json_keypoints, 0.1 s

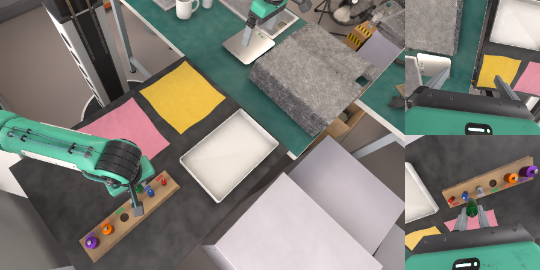R 579 -234 141, 1 0 -100, -18 -98 0, 24. L 485 328 290, 0 0 -100, 0 -100 0, 110. Base. Camera 775 -247 819, -25 34 -90, 68 73 9
{"right": {"points": [578.4, -234.1, 260.8, 583.1, -212.6, 140.8, 575.4, -255.8, 140.7]}, "left": {"points": [484.9, 327.9, 409.7, 484.6, 262.6, 289.8, 484.6, 392.6, 289.5]}, "base": [0.0, 0.0, 0.000]}

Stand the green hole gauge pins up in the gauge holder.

{"right": {"points": [586.4, -282.4, 252.5, 589.5, -272.7, 132.5, 584.5, -292.1, 132.5]}, "left": {"points": [484.7, 327.4, 409.8, 484.4, 262.1, 290.0, 484.5, 392.1, 289.6]}}
